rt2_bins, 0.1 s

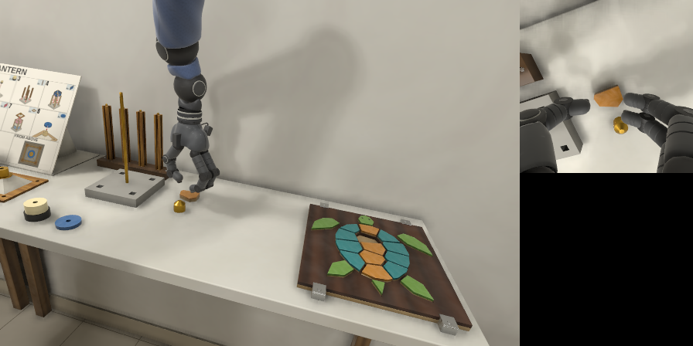R 650 -624 38, 0 0 -100, -63 -78 0, 48, tips 0 -36 158, 15 35 160, -15 34 160. Base. Camera -91 -711 409, 91 -13 -39, -9 -99 11

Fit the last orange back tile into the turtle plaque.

0 128 128 124 128 128 128 174 128 128 128 128 128 128 128 128 128 128 128 128
